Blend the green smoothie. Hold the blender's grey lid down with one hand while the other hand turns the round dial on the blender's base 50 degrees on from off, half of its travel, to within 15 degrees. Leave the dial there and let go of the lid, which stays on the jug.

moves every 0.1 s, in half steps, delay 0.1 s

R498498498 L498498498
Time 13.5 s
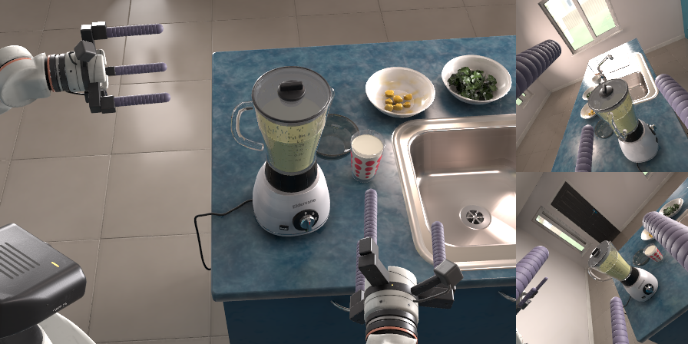C551 R538698389513507599599502487116e527758252 L452694471599507515513525404116e311748465

R496510502 L506498500500500502500
R496526510500498500500 L518500507500498506500
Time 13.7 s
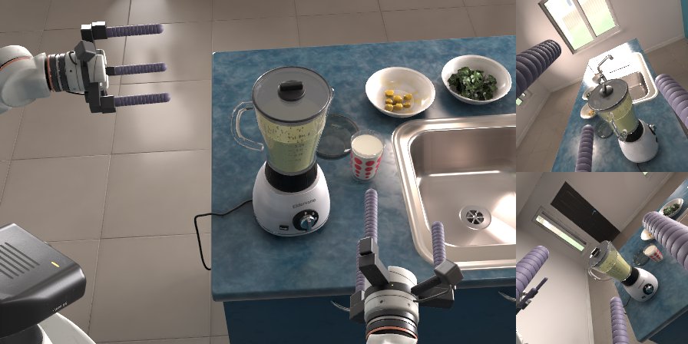C551 R538698389513507599599502487116e527758252 L452694471599507515513525404116e311748465

R495552520500496500500 L535502516498496510500
R493578530498494500500 L553504522497496516500
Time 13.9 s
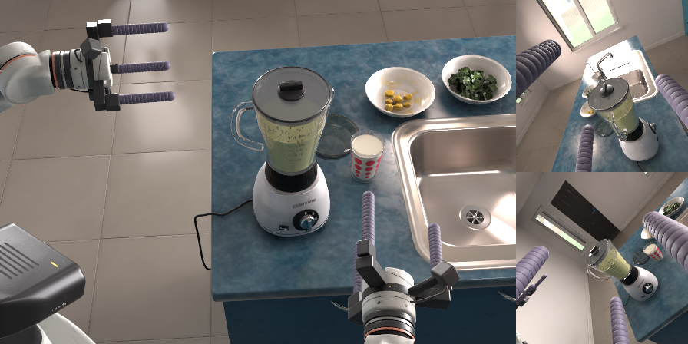C551 R537705392512507599599502488116e527760251 L456694473598512516513525404116e314743467

R490592536498492500500 L563508525497496520500
R490594538498492500500 L565508525497494520497
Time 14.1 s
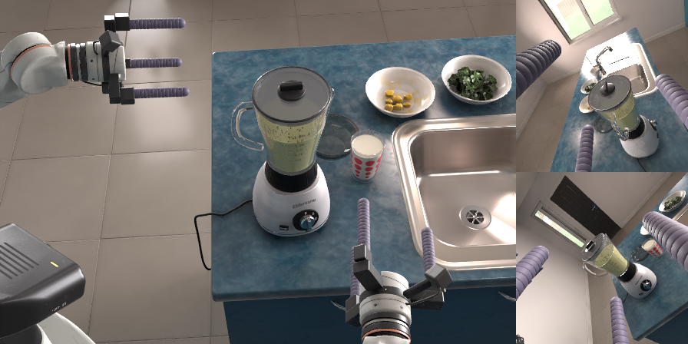C551 R537715396509508599600502491116e526763250 L464695476597519517512525404116e320736468

R488594538498492498500 L563508525497494520500
R486592537498492498496 L559508525497494520493
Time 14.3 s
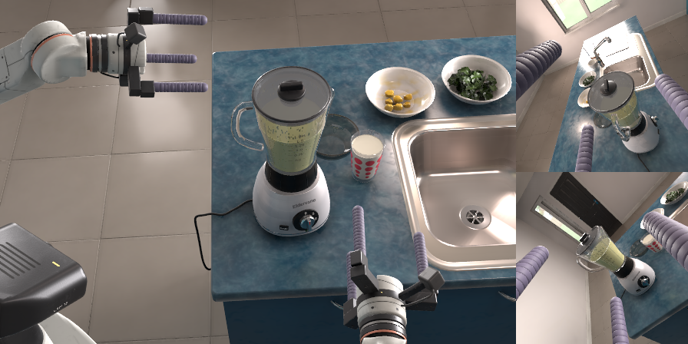C551 R536726401506509599600501494116e526764250 L472696479594527519512525404113e327729469

R486590537498492500500 L557510525495494522500
R486592539496490500491 L559512527495492522494
